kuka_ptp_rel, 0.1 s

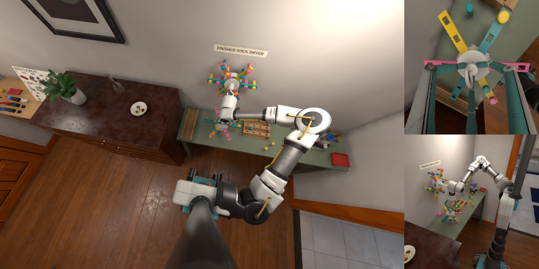R joints 122 25 -126 119 96 -58 -94, 538 -48 945, 13 0 -99, -99 -1 -13, 23, tips 0 -17 198, 16 10 199, -16 9 198. Torso joints 355. Base. Camera 64 6 1854, 35 8 -93, 21 -98 0

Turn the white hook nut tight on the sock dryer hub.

PTP_REL {A1 0.12, A2 0.15, A3 -0.13, A4 0.23, A5 -0.25, A6 0.27, A7 3.65}
GRIP(8.1)
